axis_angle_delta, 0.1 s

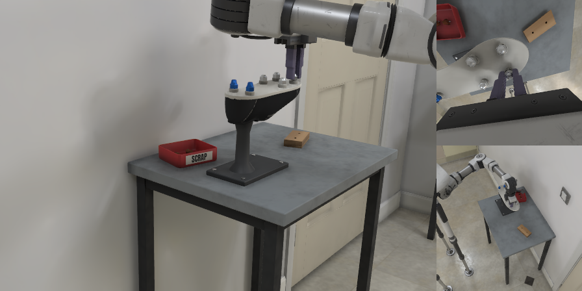R 545 -371 214, 0 -1 -100, -45 -89 1, 16. Base. Camera 369 862 392, 27 -92 -28, -96 -29 3

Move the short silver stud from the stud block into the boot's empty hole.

position: -0.1 0.0 -0.1; rotation: 0.01 -0.02 -1.00 26.0; gripper: 1.0
base: 0.0 0.0 0.0
